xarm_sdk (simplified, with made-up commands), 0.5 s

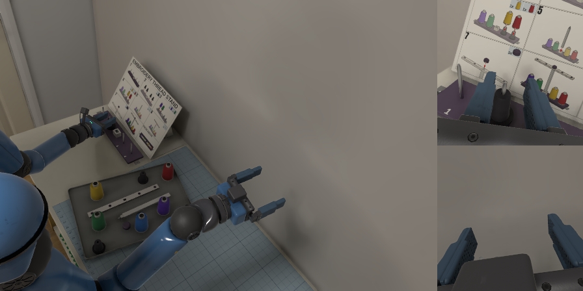R 614 -309 519, 98 -17 9, -17 -99 0, 94. L 578 516 79, 92 32 -20, 33 -95 -2, 37. Base. Camera 111 -554 1198, 52 45 -73, 77 -62 17
right.set_servo_cartesian([613.7, -308.5, 519.0, -0.9, -85.0, 171.1])
right.set_gripper_position(850)
left.set_servo_cartesian([578.4, 515.7, 78.5, -175.3, -78.4, 14.4])
left.set_gripper_position(335)
base.move(0.0, 0.0, 0.0)

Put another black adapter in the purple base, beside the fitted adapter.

right.set_servo_cartesian([613.6, -308.6, 519.0, -0.9, -85.0, 171.1])
left.set_servo_cartesian([569.4, 462.1, 107.7, -171.3, -71.2, 6.8])
left.set_gripper_position(399)
base.move(0.0, 0.1, 0.0)
